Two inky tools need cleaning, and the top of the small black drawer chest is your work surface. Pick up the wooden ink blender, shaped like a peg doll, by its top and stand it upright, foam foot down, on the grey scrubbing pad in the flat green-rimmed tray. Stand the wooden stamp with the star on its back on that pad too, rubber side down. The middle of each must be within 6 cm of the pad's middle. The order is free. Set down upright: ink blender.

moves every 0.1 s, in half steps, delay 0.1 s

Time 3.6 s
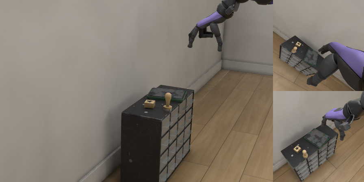C519 R565581622500600499409500542093t515490622i524603619m506605623r491531578l481532571e650529652

R500542500e500542500
R500542500e500542500
R500542500e500542500
R500540500e500542500
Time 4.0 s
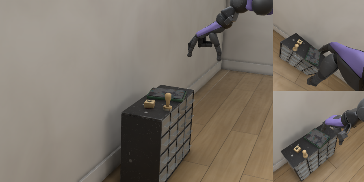C519 R565590622500600499409500542093t515490622i524603619m506605623r491531578l481532571e650538652

R500540500e500542500
R500540500e500542500
R500542500e500542500
R500542500e500542500
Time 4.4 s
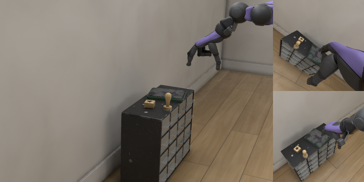C519 R565599622500600499409500542093t515490622i524603619m506605623r491531578l481532571e650547652

R500542500e500542500
R500536500e499542498
R500528500e498540497
R500516500e498524497
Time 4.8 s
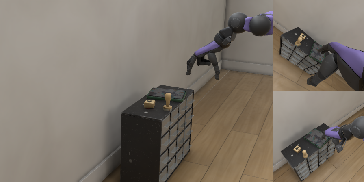C519 R565607622500600499409500542093t515490622i524603619m506605623r491531578l481532571e650554652

hold
hold
hold
hold
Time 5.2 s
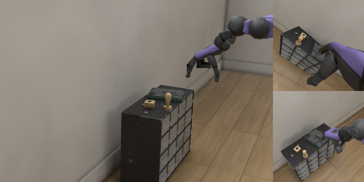C519 R565609622500600499409500542093t515490622i524603619m506605623r491531578l481532571e650557651

R493502497497502502500t500503500i500497501m500497500
R485502496491502504500t500512500i500490503m500488500
R471504493484504508500t500512500
R462506490477506513500t500511500i500492502m500488500
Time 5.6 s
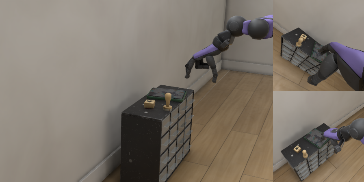C519 R561609621496600493410500543081t515499622i524596622m506596623r491531578l481532571e651558653

R455510487474508515500t500504500i499500500m500499500
R452510487471508517500t500513500i499494501m500494500r500500498l501500498
R448510484469508519500t500501500i500494501m500497500r500500499l501500500
R448510484468510517500t500502500i500496501m500495500
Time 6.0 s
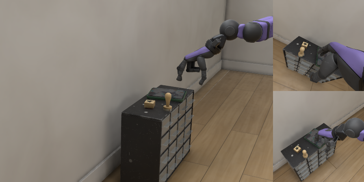C519 R550611617484595474413498549065t515509622i523590623m506589623r491531577l482532570e652559658

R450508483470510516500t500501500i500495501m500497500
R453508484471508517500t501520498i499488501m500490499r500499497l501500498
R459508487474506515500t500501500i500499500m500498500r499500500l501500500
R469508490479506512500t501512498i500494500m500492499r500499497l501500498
